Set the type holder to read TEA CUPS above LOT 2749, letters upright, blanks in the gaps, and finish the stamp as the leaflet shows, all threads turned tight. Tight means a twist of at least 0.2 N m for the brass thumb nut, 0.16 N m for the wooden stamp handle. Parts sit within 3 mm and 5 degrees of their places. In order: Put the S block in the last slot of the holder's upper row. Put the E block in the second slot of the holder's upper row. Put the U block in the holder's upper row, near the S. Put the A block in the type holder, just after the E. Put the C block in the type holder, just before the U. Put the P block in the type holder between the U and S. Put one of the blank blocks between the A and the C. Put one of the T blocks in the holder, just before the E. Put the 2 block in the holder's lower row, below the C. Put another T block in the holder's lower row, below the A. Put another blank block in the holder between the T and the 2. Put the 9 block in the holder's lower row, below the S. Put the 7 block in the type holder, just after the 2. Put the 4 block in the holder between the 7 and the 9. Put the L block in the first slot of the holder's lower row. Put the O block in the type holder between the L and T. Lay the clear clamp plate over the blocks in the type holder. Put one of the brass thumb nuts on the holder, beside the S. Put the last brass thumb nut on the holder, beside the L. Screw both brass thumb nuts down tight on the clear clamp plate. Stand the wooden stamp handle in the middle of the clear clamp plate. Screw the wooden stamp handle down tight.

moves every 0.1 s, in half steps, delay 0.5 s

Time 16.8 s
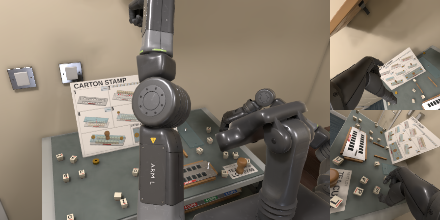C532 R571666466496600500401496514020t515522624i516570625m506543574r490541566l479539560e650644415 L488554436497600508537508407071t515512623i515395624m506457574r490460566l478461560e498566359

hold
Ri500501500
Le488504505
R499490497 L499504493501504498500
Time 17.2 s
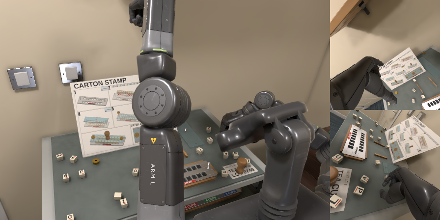C532 R571667465496600500401496514013t515527624i516566625m506544574r490540566l479539559e650645415 L489554436497600508537508407071t515512623i515395624m506457574r490460566l478461560e498567359

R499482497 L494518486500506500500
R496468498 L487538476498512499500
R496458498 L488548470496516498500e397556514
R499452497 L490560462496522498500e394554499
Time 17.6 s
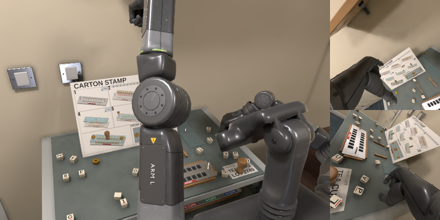C532 R571667465496600500401496514019t515523624i515570625m506543574r490540566l479539560e650645415 L489554436497600508537508407071t515512623i515395624m506457574r490460566l478461560e497567359

R502450496 L491576451496528498500e384560486
R500454496 L488590443495532497500e384568474
R497468496 L484596441494534499500e391562458
R498482499 L484596441494534499500e402556445
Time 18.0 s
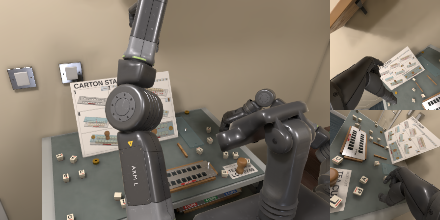C532 R571663466496600500401496514019t515523624i515570625m506543574r490540566l479539560e649643416 L488559433498600508530508405071t515512623i515395624m506457574r490460566l478461560e475577364

R500490500 L486596442492534498500e412550435
L490586448493532496500e431552446
L491572455495528497500e450550462
L493556468496522498500
